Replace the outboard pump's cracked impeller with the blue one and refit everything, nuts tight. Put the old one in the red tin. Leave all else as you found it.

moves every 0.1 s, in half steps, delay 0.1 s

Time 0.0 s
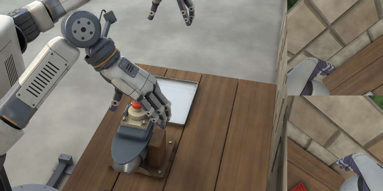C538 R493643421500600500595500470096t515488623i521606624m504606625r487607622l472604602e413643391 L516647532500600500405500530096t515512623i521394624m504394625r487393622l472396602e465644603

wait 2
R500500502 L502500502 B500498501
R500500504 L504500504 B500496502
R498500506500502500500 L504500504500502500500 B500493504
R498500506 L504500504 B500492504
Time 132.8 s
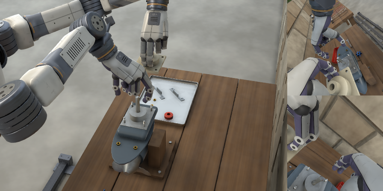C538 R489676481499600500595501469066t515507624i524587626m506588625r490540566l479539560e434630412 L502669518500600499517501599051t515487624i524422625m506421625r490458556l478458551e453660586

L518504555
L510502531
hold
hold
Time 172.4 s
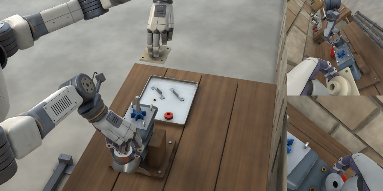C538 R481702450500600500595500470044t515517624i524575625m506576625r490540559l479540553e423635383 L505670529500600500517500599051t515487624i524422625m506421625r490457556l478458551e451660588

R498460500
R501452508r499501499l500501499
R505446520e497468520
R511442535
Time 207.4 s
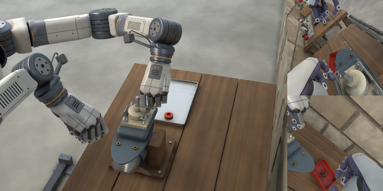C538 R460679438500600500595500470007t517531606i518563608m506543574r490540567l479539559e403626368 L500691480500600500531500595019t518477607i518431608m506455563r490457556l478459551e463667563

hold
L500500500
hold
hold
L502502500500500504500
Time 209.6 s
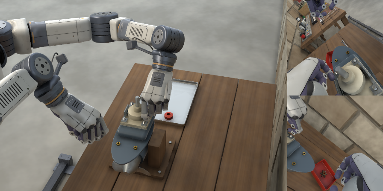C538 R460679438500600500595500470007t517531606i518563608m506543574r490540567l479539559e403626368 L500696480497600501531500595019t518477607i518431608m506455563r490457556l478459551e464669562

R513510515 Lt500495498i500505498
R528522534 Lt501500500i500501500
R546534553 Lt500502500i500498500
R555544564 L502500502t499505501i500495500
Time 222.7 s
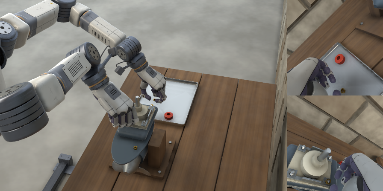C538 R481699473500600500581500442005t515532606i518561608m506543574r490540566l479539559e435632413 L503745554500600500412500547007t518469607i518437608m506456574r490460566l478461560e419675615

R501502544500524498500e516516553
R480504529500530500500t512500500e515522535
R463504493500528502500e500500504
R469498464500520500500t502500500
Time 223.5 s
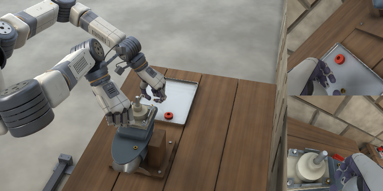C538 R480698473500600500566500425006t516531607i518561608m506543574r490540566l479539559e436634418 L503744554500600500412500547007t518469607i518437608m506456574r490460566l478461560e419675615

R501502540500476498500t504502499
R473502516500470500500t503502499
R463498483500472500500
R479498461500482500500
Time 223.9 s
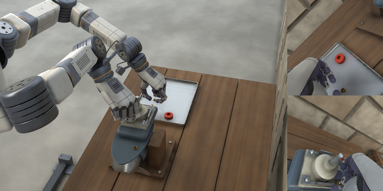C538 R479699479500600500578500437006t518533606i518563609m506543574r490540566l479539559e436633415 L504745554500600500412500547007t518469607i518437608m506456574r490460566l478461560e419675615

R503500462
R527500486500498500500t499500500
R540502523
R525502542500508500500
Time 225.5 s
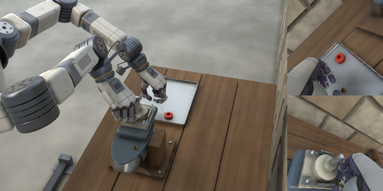C538 R480699479500600500578500437006t517533606i518563609m506543574r490540566l479539559e436633414 L504745554500600500412500547007t518469607i518437608m506456574r490460566l478461560e419675615

R503500462t500500501
R531500488
R542502523
R523502542500508500500
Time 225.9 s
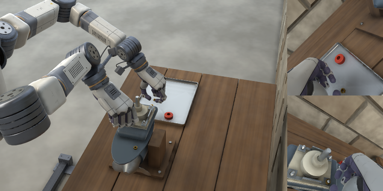C538 R481699473500600500581500441006t514532606i518562608m506543574r490540566l479539559e435634412 L503745554500600500412500547007t518469607i518437608m506456574r490460566l478461560e419675615

R499502544500524500500
R480502529500530500500t513502500
R463502493500528500500t504501499
R469498464500518500500
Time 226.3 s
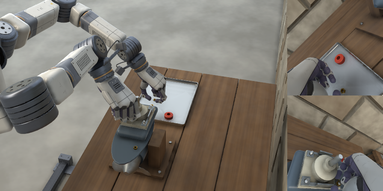C538 R480699480500600500570500429005t518533607i518562608m506543574r490540566l479539559e437634419 L504745555500600500412500547007t518469607i518437608m506456574r490460566l478461560e419675615

R486500449498510502500t499500500
R503498458i499499500
R530496502t499500500i500499500
R531502536500492500500
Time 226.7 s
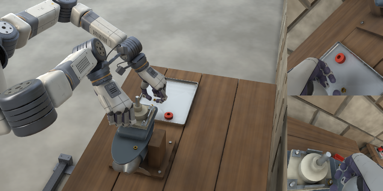C538 R480698473500600500566500425005t517532607i518561608m506543574r490540566l479539559e436635417 L503744553500600500412500547007t518469607i518437608m506456574r490460566l478461560e419675614

R504504550500476500500
R478502534500466500500t508498501
R466500502502470500500t512495503
R478500470500482500500
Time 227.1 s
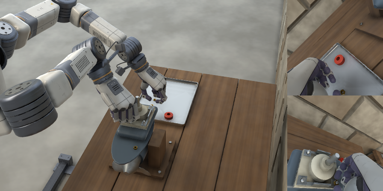C538 R479699478500600500578500437005t515533606i518564609m506543574r490540566l479539559e436634414 L504745554500600500412500547007t518469607i518437608m506456574r490460566l478461560e419675615

R503502462
R521502480
R517502515
R506500530
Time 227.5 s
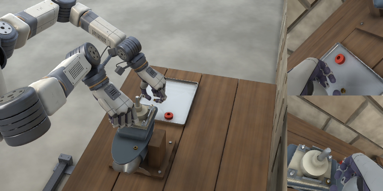C538 R480699473500600500581500441005t518532607i518561608m506543574r490540566l479539559e435634411 L503745554500600500412500547007t518469607i518437608m506456574r490460566l478461560e419675615

R501498518t500501500
hold
hold
hold
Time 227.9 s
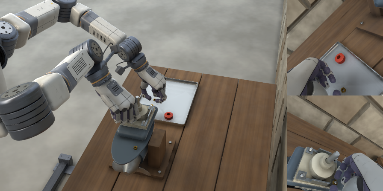C538 R480699476500600500581500441005t518532607i518561608m506543574r490540566l479539559e436634413 L503745554500600500412500547007t518469607i518437608m506456574r490460566l478461560e419675615

hold
hold
R499500516
R494500527
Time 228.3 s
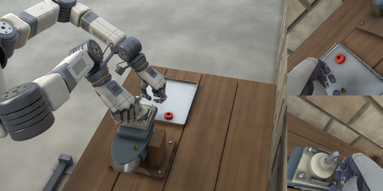C538 R480699476500600500581500441005t518533607i518561608m506543574r490540566l479539559e436634414 L503745554500600500412500547007t518469607i518437608m506456574r490460566l478461560e419675615

R480500503
R472500472
R489502455
R514500465i500495498
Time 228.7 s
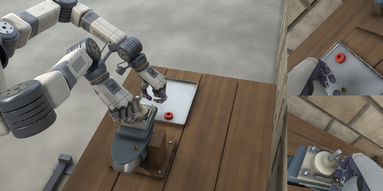C538 R478699476500600500581500441006t518533607i518564609m506543574r490540566l479539559e435634411 L504745555500600500412500547007t518469607i518437608m506456574r490460566l478461560e419675615

R534500502
R537502537498502500500i499500500
R513502545500516500500t502500500i500501500
R487502541502528498500t510501500
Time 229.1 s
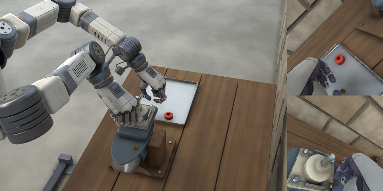C538 R483699475500600499579500439005t506532606i518561608m506543574r490540566l479539559e436635415 L503745554500600500412500547007t518469607i518437608m506456574r490460566l478461560e419675614

R471502516500530500500t513501499e508508524
R462500479498524500500t503500499
R481502455498514502500t499500500
R496502448
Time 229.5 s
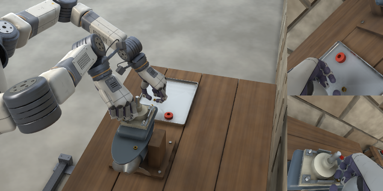C538 R479699480501600501568500427005t519533606i520562607m506543574r490540566l479539559e437635418 L504746555499600499411500547007t518469607i518437608m506456574r490460566l478461560e419675615

R512498467i497503502
R520498495500500500500t500501500i497505503
R510500527502486498500i499501501
R488504533500472498500
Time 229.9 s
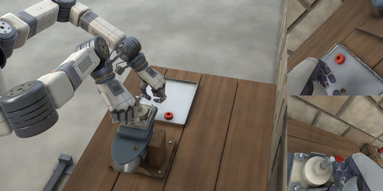C538 R482698476500600500568500426006t517531608i518562608m506543574r490540566l479539559e437636419 L503744553500600500412500547007t518469607i518437608m506456574r490460566l478461560e419675614

R470502504500470500500t501501499i500499500
R466498468500476500500
R486498451500488500500
R504498448i499498499
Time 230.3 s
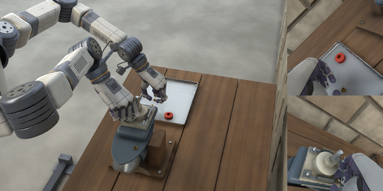C538 R480699479501600500582500442005t518533606i519563609m506543574r490540566l479539559e436635411 L504746555499600499412500547007t518469607i518437608m506456574r490460566l478461560e419675615

R521496486502500500500i499498499
R534500532500504500500i500500499
R516504549498516500500
R489504541500530498500t506499501
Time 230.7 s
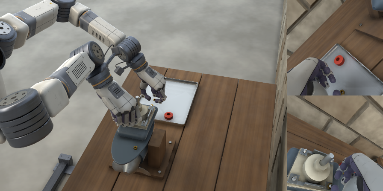C538 R482698475500600499579500439003t509534605i518561607m506543574r490540566l479539559e437636415 L503744553500600500412500547007t518469607i518437608m506456574r490460566l478461560e419675614

R469502518502530500500t510498502
R463502483498524500500t506498502i500500501
R479502461500512502500t501499501
R505500464500504500500i500495499
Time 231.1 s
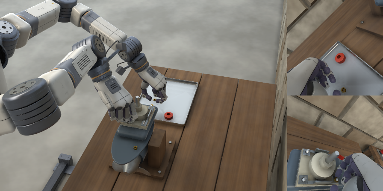C538 R477699477500600500567500426006t518533607i518564608m506543574r490540566l479539559e437636416 L504745555500600500412500547007t518469607i518437608m506456574r490460566l478461560e419675615

R534500494
R542500527498498500500
R517500543500484500500
R489500541502470500500t508503499
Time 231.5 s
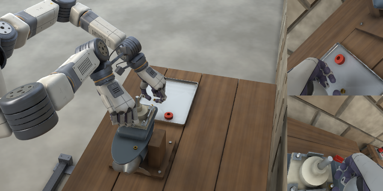C538 R482699476500600500568500427007t512530607i518561608m506543574r490540566l479539559e438636419 L503745554500600500412500547007t518469607i518437608m506456574r490460566l478461560e419675615

R466502502500470500500t504502499
R466500466500478500500
R486500451498488502500t501500500
R504500450t499500500i499499500
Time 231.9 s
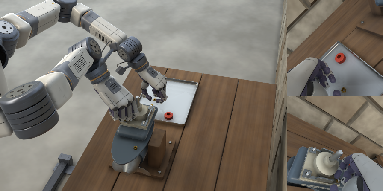C538 R480699479500600501582500442004t519533606i519562608m506543574r490540566l479539559e436635412 L504746555499600499411500547007t518469607i518437608m506456574r490460566l478461560e419675615

R517498479
R530500526502504498500
R516504549500518500500
R491504543500530500500t506500501
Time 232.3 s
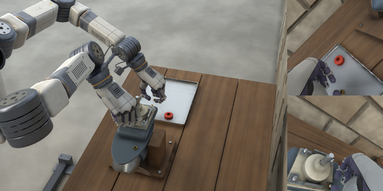C538 R482699475500600499580500439004t509534605i518561608m506543574r490540566l479539559e437636415 L503744553500600500412500547007t518469607i518437608m506456574r490460566l478461560e419675614

R467502518502528498500t512498502
R461502481498524500500
R479500457498514502500t501499500
R496500450i498497499
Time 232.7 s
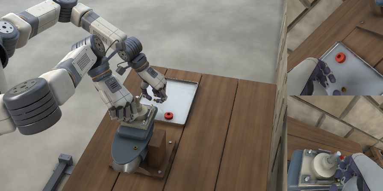C538 R480699479501600501568500427005t519533607i520563608m506543574r490540566l479539559e437636417 L504746556499600499411500547007t518469607i518437608m506456574r490460566l478461560e419675615

R514498477t499500500
R535498520t499500500
R519504545500486500500
R491504545500470498500
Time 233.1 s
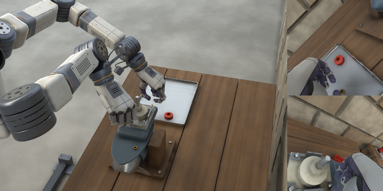C538 R482699475499600500567500426005t508533606i518561608m506543574r490540566l479539559e437637418 L503744553500600500412500547007t518469607i518437608m506456574r490460566l478461560e419675614

R470502506498470500500t506501500
R465498464500476500500
R486500451
R502500450
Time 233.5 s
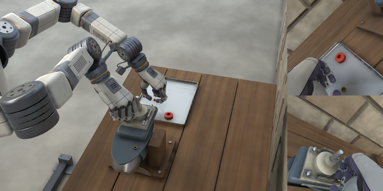C538 R479699479501600501582500443004t518533607i519561607m506543574r490540566l479539559e436635412 L504746556499600499411500547007t518469607i518437608m506456574r490460566l478461560e419675615

R502498468
R498496498
R503500518502500500500i500501501
hold
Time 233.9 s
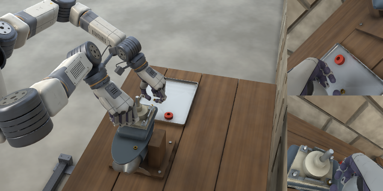C538 R480699474500600500581500441004t518533607i518561607m506543574r490540566l479539559e436636412 L503744553500600500412500547007t518469607i518437608m506456574r490460566l478461560e419675614

hold
hold
hold
hold
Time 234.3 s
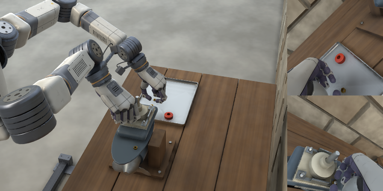C538 R480699476500600500581500442004t518533607i518561608m506543574r490540566l479539559e436636412 L503745554500600500412500547007t518469607i518437608m506456574r490460566l478461560e419675615

hold
hold
R499500518
R496500530
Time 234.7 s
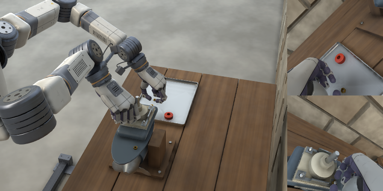C538 R480699477500600500581500442004t518533607i518561608m506543574r490540566l479539559e437636414 L503745554500600500412500547007t518469607i518437608m506456574r490460566l478461560e419675615

R482500505
R474500470i500499499
R491500453t499499500
R508500449
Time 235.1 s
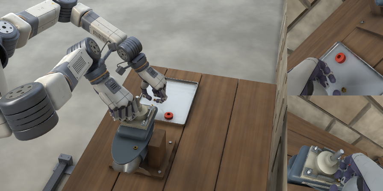C538 R479699479500600501582500443004t518533607i520562608m506543574r490540566l479539559e436635412 L504746556499600499411500547007t518469607i518437608m506456574r490460566l478461560e419675615

R520498472i498501500
R525496516502504498500
R515502541500518498500
R495504536500530500500t502503498e513516545
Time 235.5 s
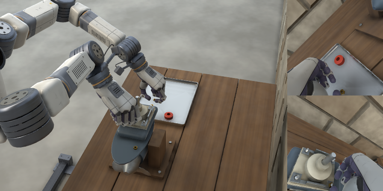C538 R482698477500600500580500440006t516531608i518561607m506543574r490540566l479539559e437636416 L503744553500600500412500547007t518469607i518437608m506456574r490460566l478461560e419675614

R466502504500530500500i500500501
R456500479500522500500t505500500e495492492
R479500459498514502500t502500500e490484477
R495502452t500499500i499498499
